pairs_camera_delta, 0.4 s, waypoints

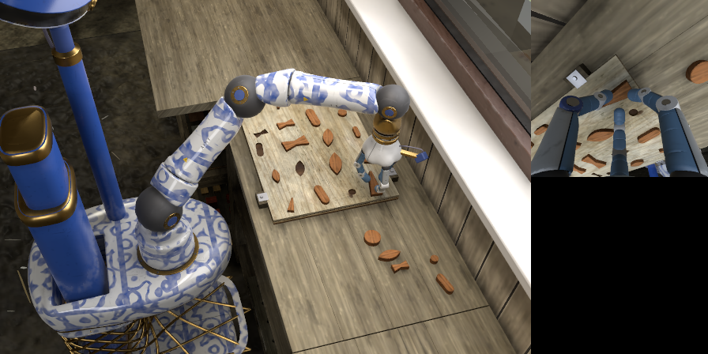R 269 7 1449, 0 66 75, -79 47 -41, 26, tips 0 -20 147, 19 11 147, -18 10 147. Base. Camera 1943, 0 -66 -75

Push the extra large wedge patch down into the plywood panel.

position x=-1 y=-5 z=+6 rotation rx=-0.3 ry=-0.1 rz=+0.1 grip=-17 thumb thumb_x=+0 thumb_y=+10 thumb_z=+0 index index_x=-8 index_y=-5 index_z=+0 middle middle_x=+8 middle_y=-5 middle_z=+0 | base forward=+0 left=+0 turn_left=+0.0
